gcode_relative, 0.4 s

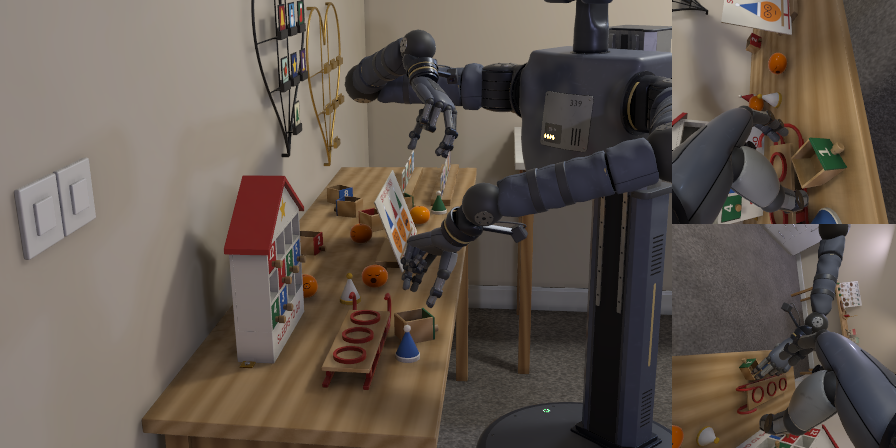R 419 -99 312, 42 0 -91, 0 100 0, 73, tips 15 3 125, 24 90 126, 6 91 126, -10 41 66, -21 39 59. L 576 55 89, 41 -12 -90, 29 96 0, 72, tips 15 -3 124, 23 -90 125, 6 -90 125, -10 -40 66, -22 -39 60. Base. Camera 1548 1163 667, -55 -78 -29, -81 59 -4

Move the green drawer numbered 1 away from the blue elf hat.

T1 G91 G1 X0.0 Y0.0 Z0.0 A0.0 B0.0 C0.0 S72.9
T2 G91 G1 X1.0 Y-2.2 Z-10.3 A0.3 B0.6 C-0.2 S72.2
